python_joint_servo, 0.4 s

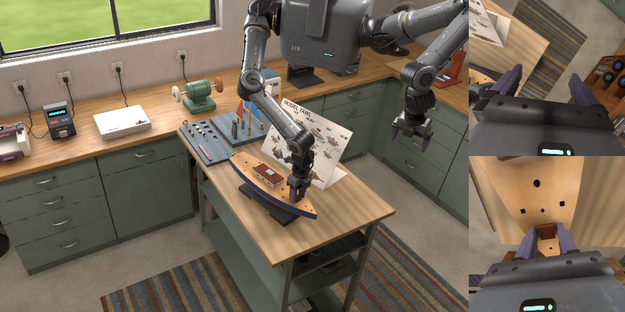R joints 61 -11 -111 59 -63 -17 94, 378 93 143, 1 0 -100, -92 39 -1, 41. L joints -23 130 0 128 -62 26 124, 266 428 459, -34 5 -94, 21 98 -3, 94. Torso joints 773. Base. Camera 1525 402 1237, -71 -37 -61, -46 89 0
right.servo_j([1.071, -0.185, -1.932, 1.034, -1.095, -0.299, 1.644])
right.gripper.move(0.041)
left.servo_j([-0.408, 2.269, -0.003, 2.237, -1.084, 0.456, 2.164])
left.gripper.move(0.094)
torso.move(0.773)
base.move(0.000, 0.000, 0.000)

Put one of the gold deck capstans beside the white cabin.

right.servo_j([1.117, -0.108, -1.883, 1.206, -1.167, -0.335, 1.723])
